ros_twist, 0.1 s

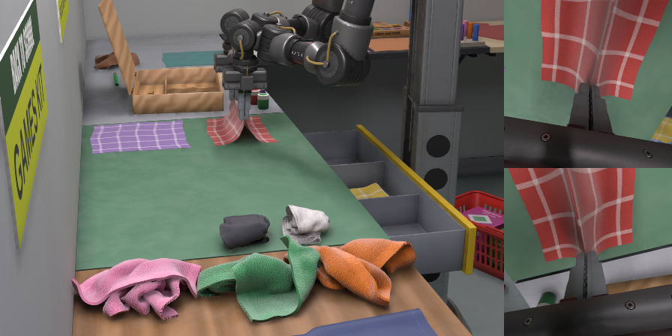R 414 -148 871, 4 1 -100, 98 17 5, 2. L 382 47 871, 4 1 -100, -98 -17 -4, 2. Base. Camera 351 2005 1437, 1 -94 -34, -100 0 -1

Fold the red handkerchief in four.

right_twist: {linear: {x: 0.015, y: 0.065, z: 0.096}, angular: {x: 0.04, y: -0.13, z: 0.00}}
right_gripper: {position: 0.000}
left_twist: {linear: {x: 0.014, y: 0.068, z: 0.104}, angular: {x: 0.04, y: -0.12, z: 0.00}}
left_gripper: {position: 0.000}
cmd_vel: {linear: {x: 0.000, y: 0.000}, angular: {z: 0.00}}
